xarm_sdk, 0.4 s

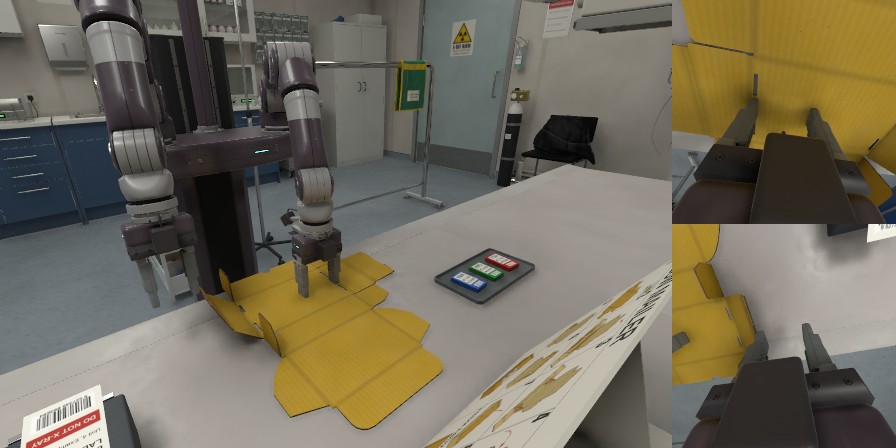R 493 -269 115, 16 -2 -99, -1 -100 2, 50. L 492 11 16, -1 0 -100, 1 -100 0, 70. Base. Camera 1037 -339 428, -74 55 -39, 60 80 -3
right.set_servo_cartesian([493.1, -269.0, 115.5, 179.0, -9.3, -0.2])
right.set_gripper_position(454)
left.set_servo_cartesian([492.3, 11.5, 16.1, -179.9, 0.8, 0.4])
left.set_gripper_position(633)
base.move(0.0, 0.0, 0.0)

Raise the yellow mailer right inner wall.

right.set_servo_cartesian([493.7, -193.4, 137.5, 179.3, -9.1, -0.3])
right.set_gripper_position(456)
left.set_servo_cartesian([485.5, 13.7, 0.4, -180.1, 1.5, 0.2])
base.move(-0.1, -0.1, 0.0)
